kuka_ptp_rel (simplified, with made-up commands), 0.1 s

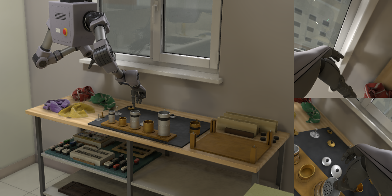R joints -59 52 128 21 -25 9, 215 -348 173, -1 0 -100, 87 49 -1, 62, tips 15 8 124, 24 85 125, 5 85 125, -11 40 66, -27 38 60. L joints -22 24 139 155 72 -163, 380 337 285, 21 55 -81, -94 -10 -31, 96, tips 15 12 123, 26 -105 124, 5 -106 125, -16 -106 122, -40 -102 103. Torso joints 646. Base. Camera -1423 -2331 970, 63 72 -28, 76 -65 1

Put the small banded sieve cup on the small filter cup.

R: PTP_REL {A1 1.37, A2 2.54, A3 -2.44, A4 -1.34, A5 1.04, A6 5.99}
R: GRIP(62.2)
L: PTP_REL {A1 0.01, A2 -0.11, A3 -0.01, A4 -0.04, A5 -0.04, A6 -0.07}
